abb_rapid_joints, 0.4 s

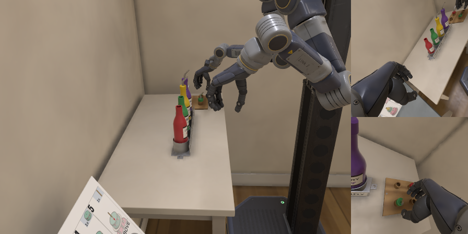R joints 22 -14 4 101 -4 -51 8, 373 -350 114, -1 0 -100, 85 -52 0, 45, tips 15 17 124, 22 76 126, 4 77 125, -13 77 122, -28 79 109. L joints -63 -37 115 116 74 -102 -46, 288 394 335, 0 0 -100, -87 49 0, 37, tips 15 -20 124, 21 -73 126, 4 -73 126, -12 -73 122, -27 -75 109. Torso joints 781. Base. Camera 348 1149 675, 11 -89 -44, -99 -9 -7
T_ROB_R: MoveAbsJ [21.9,-13.5,3.6,101.1,-3.7,-51.1,7.5], vmax, fine, tool0;
T_ROB_R: g_MoveTo 44.7;
T_ROB_R: Set_thumb [15.0,16.9,124.1];
T_ROB_R: Set_index [21.5,76.5,125.8];
T_ROB_R: Set_middle [3.7,76.7,125.0];
T_ROB_R: Set_ring [-12.6,76.7,122.1];
T_ROB_R: Set_little [-27.6,78.8,109.4];
T_ROB_L: MoveAbsJ [-62.6,-37.1,114.7,116.3,73.9,-102.1,-46.0], vmax, fine, tool0;
T_ROB_L: g_MoveTo 37.3;
T_ROB_L: Set_thumb [15.2,-20.5,124.2];
T_ROB_L: Set_index [21.1,-72.6,125.5];
T_ROB_L: Set_middle [4.1,-73.0,125.5];
T_ROB_L: Set_ring [-12.4,-73.3,121.7];
T_ROB_L: Set_little [-27.4,-74.9,109.2];
Set_torso [780.9];
Set_base [0.0,0.0,0.0];

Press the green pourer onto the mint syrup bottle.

T_ROB_R: MoveAbsJ [21.8,-10.8,3.8,88.9,-4.4,-41.6,8.2], vmax, fine, tool0;
T_ROB_R: g_MoveTo 44.9;
T_ROB_R: Set_thumb [15.1,16.5,124.1];
T_ROB_R: Set_little [-27.8,78.3,109.6];
T_ROB_L: g_MoveTo 37.4;
T_ROB_L: Set_thumb [15.3,-20.2,124.2];
T_ROB_L: Set_index [21.1,-73.2,125.5];
T_ROB_L: Set_ring [-12.4,-73.4,121.6];
T_ROB_L: Set_little [-27.3,-75.1,109.2];
Set_base [0.1,0.0,0.0];
